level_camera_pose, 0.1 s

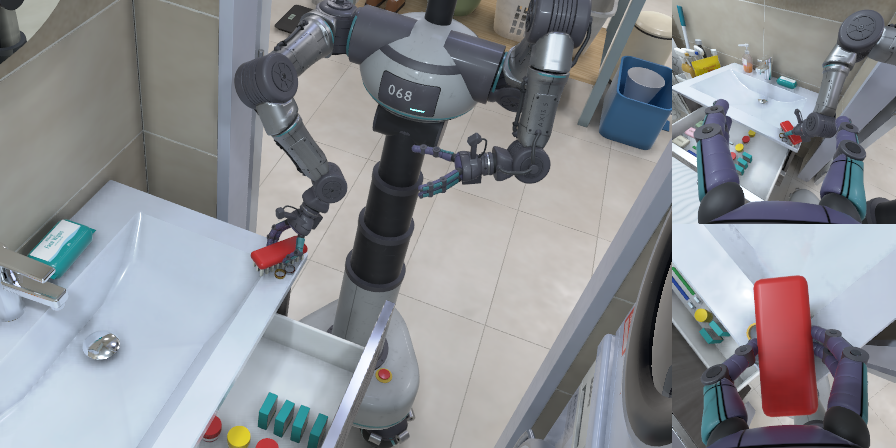R 16 989 937, -45 84 -30, -55 -1 83, 38, tips 0 -24 95, 8 26 96, -8 26 96. L 229 703 878, -98 22 -2, -4 -7 100, 83, tips 0 50 96, 8 -49 97, -8 -49 97. Camera 1881, 9 69 72, 99 -13 0
R504747484455584470445499583038t500500500i500500500m500500500 L557676469402522498496493600083t500500500i500500500m500500500

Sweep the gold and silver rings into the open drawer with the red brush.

R508747480455584470444500583023t500534482i500468488m500468488
